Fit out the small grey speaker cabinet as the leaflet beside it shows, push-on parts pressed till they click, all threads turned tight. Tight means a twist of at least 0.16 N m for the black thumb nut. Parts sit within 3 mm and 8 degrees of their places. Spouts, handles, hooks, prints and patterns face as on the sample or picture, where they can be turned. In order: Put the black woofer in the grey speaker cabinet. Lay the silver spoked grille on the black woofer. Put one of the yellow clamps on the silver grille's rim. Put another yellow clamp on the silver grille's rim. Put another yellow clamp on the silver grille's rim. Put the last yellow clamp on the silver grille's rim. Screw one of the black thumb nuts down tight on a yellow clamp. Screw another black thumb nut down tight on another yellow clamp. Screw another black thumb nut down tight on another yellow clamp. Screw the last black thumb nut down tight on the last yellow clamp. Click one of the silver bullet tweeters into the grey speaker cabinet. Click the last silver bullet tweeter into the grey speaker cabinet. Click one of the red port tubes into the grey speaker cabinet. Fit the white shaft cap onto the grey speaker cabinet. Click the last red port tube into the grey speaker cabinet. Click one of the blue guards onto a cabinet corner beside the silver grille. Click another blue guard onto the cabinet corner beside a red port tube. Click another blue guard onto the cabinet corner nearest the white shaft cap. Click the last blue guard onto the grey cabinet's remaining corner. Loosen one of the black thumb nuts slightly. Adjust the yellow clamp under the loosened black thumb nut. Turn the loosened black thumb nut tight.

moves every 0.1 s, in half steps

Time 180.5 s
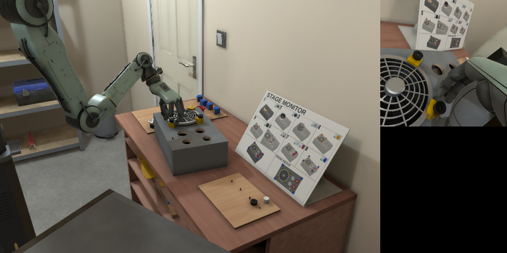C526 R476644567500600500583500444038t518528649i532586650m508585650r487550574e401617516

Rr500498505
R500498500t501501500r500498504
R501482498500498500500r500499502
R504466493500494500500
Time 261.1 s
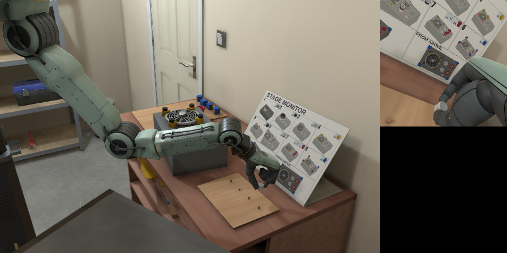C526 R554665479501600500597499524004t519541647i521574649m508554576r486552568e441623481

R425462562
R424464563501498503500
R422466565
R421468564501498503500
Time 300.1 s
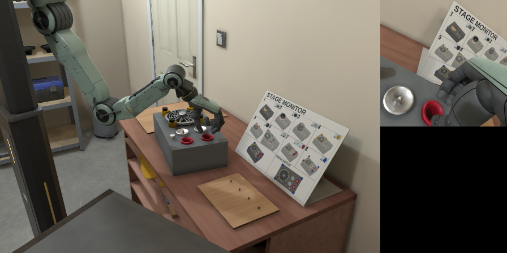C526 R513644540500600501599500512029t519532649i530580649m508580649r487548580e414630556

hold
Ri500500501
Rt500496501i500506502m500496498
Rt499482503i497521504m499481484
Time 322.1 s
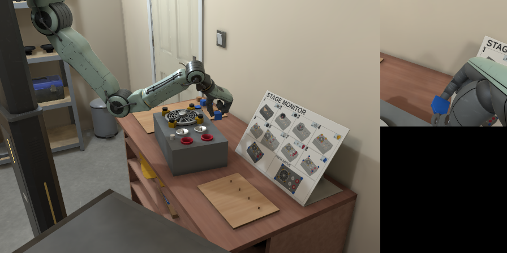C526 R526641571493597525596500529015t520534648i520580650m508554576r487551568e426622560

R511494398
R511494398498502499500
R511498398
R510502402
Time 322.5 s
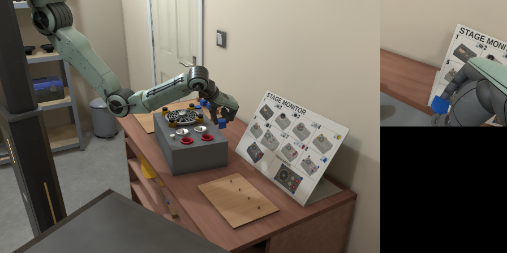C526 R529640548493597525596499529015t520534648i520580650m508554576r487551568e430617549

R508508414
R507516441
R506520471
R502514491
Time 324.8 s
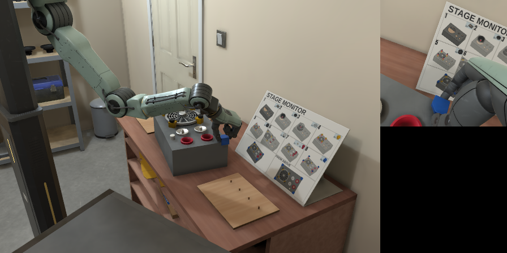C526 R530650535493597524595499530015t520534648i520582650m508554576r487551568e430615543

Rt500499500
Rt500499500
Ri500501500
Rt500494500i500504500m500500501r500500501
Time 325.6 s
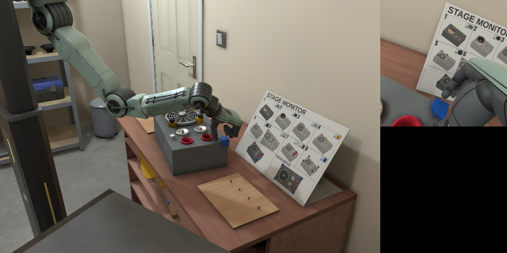C526 R530649535493597524595499530029t520522648i520589650m508552585r487550574e431614543

R522482505497498500500t500502500r500499505
R536488506496500499500m500501503r500499503
R543496507494502498500
R535506508494500498500
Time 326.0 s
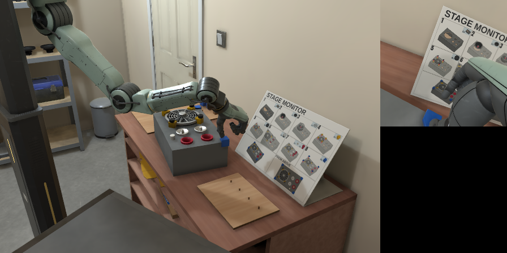C526 R537646536493597522595500530027t520524648i520588650m508553589r487548579e436609543

R521512509
R505516507
R493518505
R492528504t500502501
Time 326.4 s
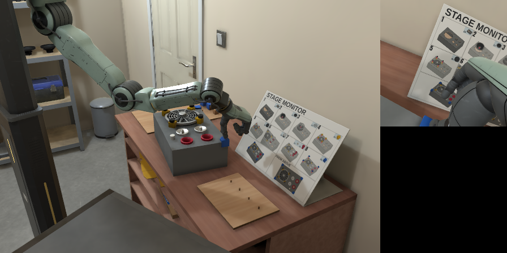C526 R539648537493598520595500531027t519524648i520588650m508553589r487548579e438608544

R496534505500500500500t500501501
R498536506
hold
hold
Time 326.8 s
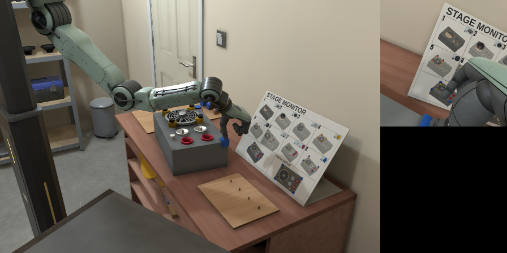C526 R539648537493598518595501531026t520526648i520588650m508553589r487548579e438608544

R499522504t500494501i500504500
R498510506
R497494510t500492501
R494480521t500493501
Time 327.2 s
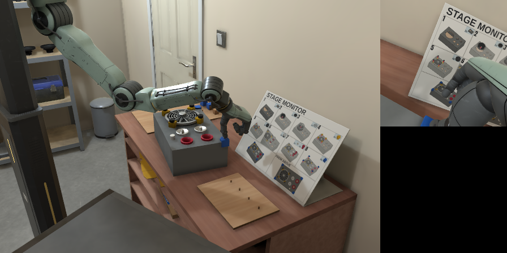C526 R539647538492598519595502531032t519521649i520592650m508553590r487548579e438609544

R490474554500500497500
R484480585497498497500t500504500i499498500
R485492604497496497500t501505499i500498500
R485498609498496499500t501510498i501494499m500500498r500500499
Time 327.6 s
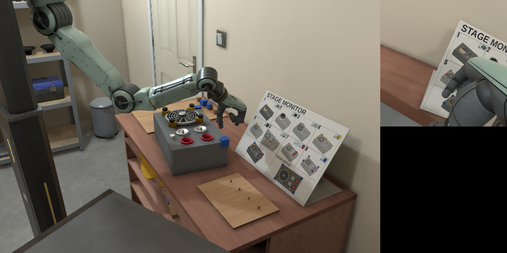C526 R536643554494598517595500532031t519521649i519591650m508553590r487548579e434615553

R485504607497496500500t500501500i500499500m499500500r500500501
R485504607497494500500t500504500i500495500m500500499r500500499
R484504608497494497500t499498501i499501501m500500501r500500501
R484506608497496497500
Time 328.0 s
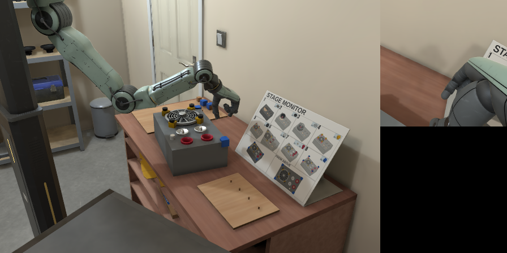C526 R533644578494599514594500535025t520526649i520587650m508553589r487548579e430620564

R484508608496496499500
R484510608496494499500t500499500
R485510607497494497500
R485510607498494499500
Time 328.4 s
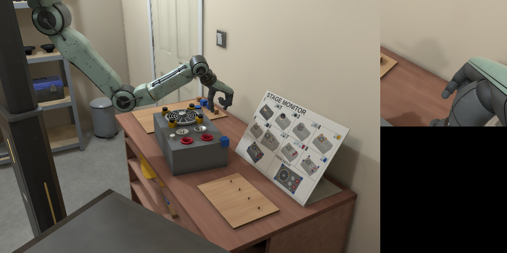C526 R530646601495599511592500539028t519524649i519589650m508553589r487548580e427623575

R485510607498494499500
R484512608497496497500
R484514608496496499500
R485512607496494499500
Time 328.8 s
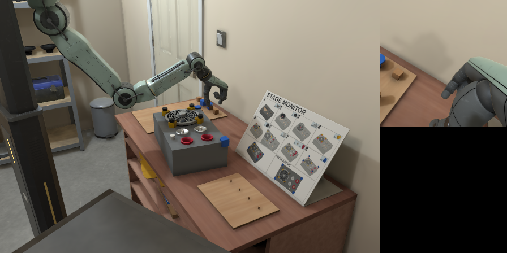C526 R526649625495600508591501542028t519524649i519589650m508553589r487548580e425623585

R485512607497494497500
R485516607497496497500
R485516607497496497500
R485514607498494496500
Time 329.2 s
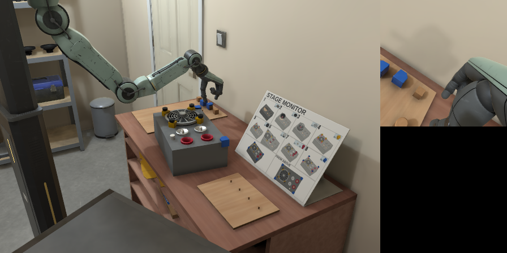C526 R523652649496600504589501546028t519524649i519589650m508553589r487548580e425621596

R484516605498496496500
R484520605497496497500
R484520605497496497500
R485524604497496497500
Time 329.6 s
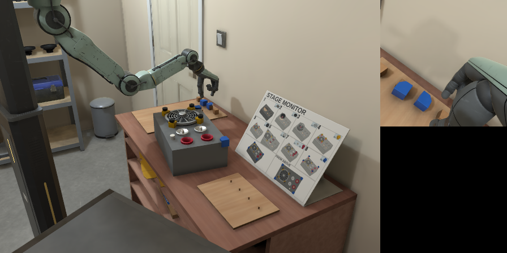C526 R520656672498600501587501549028t519524649i519589650m508553589r487548580e425616608

R487528598498496496500
R488532588500496497500
R491534555
R497532523
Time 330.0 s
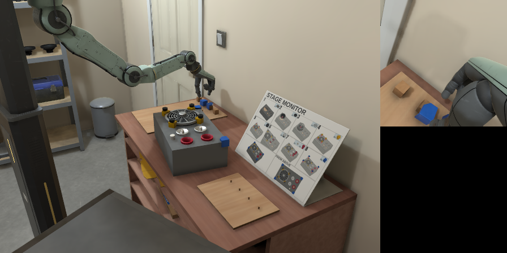C526 R517663690499600500586501551028t519524649i519589650m508553589r487548580e426610618

R500520503501500498500
hold
hold
hold
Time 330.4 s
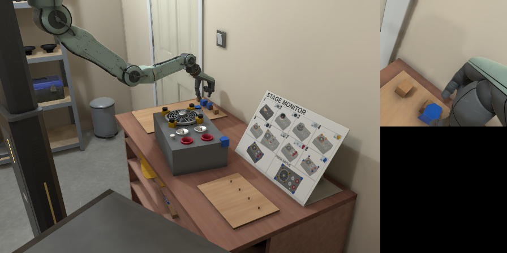C526 R517666691500600500586500551028t519524649i519589650m508553589r487548580e426610618

R500512500
R500522500
R501524498
R501524498t500503500i500497500
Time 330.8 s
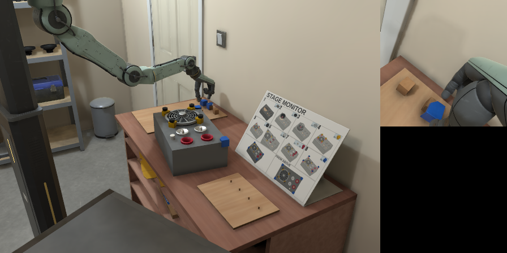C526 R517669691500600500586500551028t519524649i519589650m508553589r487548580e426610618

R498522499t500505499i500494499r500500499
R498516499t500502500i500497500
R500508500t500501500i500499500
hold
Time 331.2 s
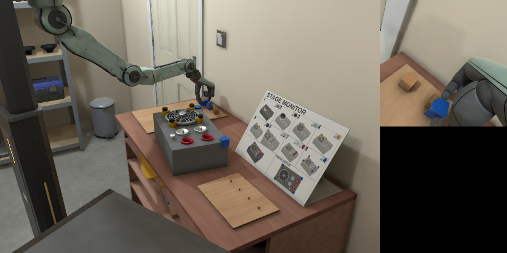C526 R517673691500600500586500551024t519527649i520586650m508553589r487548579e426610618

Rr500500501
Rt500502500i500497500
Rt500505500i501494500
Rt500505500i501493500
Rt500505500i500499500
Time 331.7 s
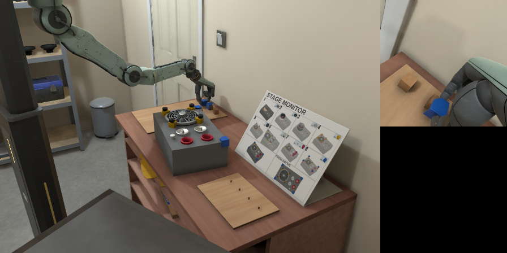C526 R517673691500600500586500551018t519531649i520583651m508553589r487548580e426610618

R497500500498500499500t500505500i500499499
Rt500505500
Rt500500499i500496499
Rt500504498i501489498m500500499r500500498
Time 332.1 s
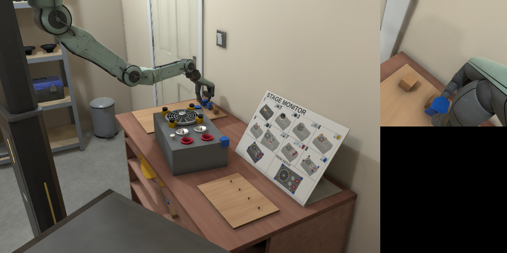C526 R517673691500600500586500551015t519534649i520584650m508553589r487548580e426610618

Rt501510497i502483497m500500496r500500496
Rt501514497i503481496
R498500499m500500496r500500496
Rm500500496r500500497
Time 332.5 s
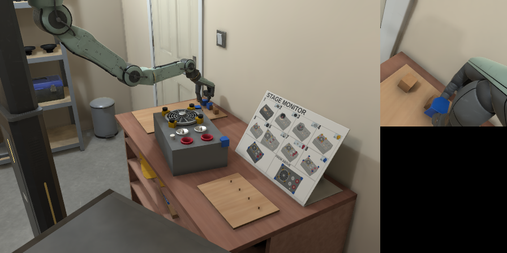C526 R517673691500600500586500551013t519535648i520582650m508553585r487548576e426610618

R498500499m500500496r500500497
Rm500500496r500500497
Rm500500496r500501497
R498498499m500500496r500501497
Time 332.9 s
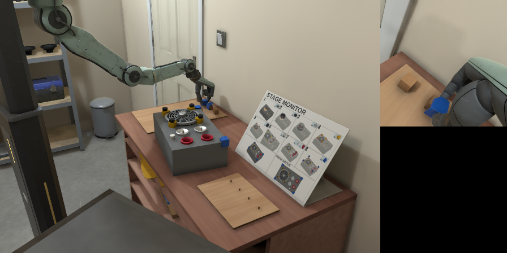C526 R517673691500600500586500551013t519535648i520582651m508553580r487549572e426610618

R498482499
R498462499m500501497r500501497
R498436493
R497420482
